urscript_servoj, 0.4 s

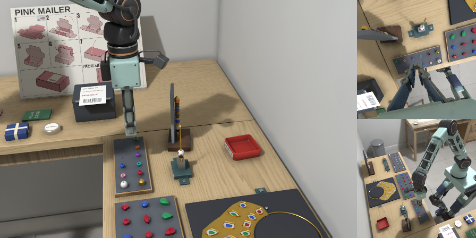R joints 14 27 37 102 -19 58 37, 491 120 114, 0 -1 -100, -12 -99 1, 11. Torso joints 321. Base. Camera 404 -637 594, 22 82 -52, 96 -27 -2
servoj([0.2530, 0.4725, 0.6542, 1.7763, -0.3366, 1.0130, 0.6474])
rq_move(235)
set_torso([0.321])
set_base([0.000, 0.000, 0.0000])

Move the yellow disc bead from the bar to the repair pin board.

servoj([0.1915, 0.5057, 0.6158, 1.9093, -0.3806, 0.8517, 0.7383])
rq_move(244)
